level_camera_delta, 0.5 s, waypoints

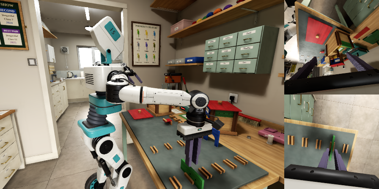R 199 368 450, 0 100 1, -94 0 -35, 22. L -52 145 1363, 59 68 -43, 59 0 81, 128. Base. Camera 1240, 0 20 98, 100 0 0

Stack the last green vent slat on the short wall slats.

R500549497499502500500 L500500500 B500500500
